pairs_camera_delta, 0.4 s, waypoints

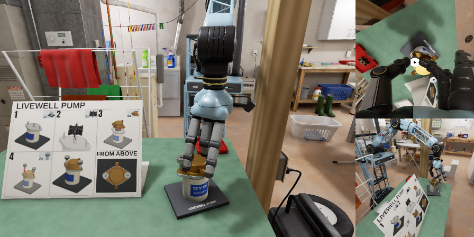R 94 86 557, 1 94 35, -45 32 -84, 19, tips 0 -22 175, 30 106 171, 0 20 177, -30 94 177. Base. Camera 1316, -1 -93 -36

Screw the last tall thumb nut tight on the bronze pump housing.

position x=+0 y=+1 z=+0 rotation rx=+0.0 ry=+2.7 rz=+1.0 grip=+1 thumb thumb_x=+0 thumb_y=-1 thumb_z=+0 index index_x=+0 index_y=+0 index_z=+0 middle middle_x=+0 middle_y=+1 middle_z=+0 ring ring_x=+0 ring_y=+1 ring_z=-1 | base forward=-1 left=+0 turn_left=+0.0
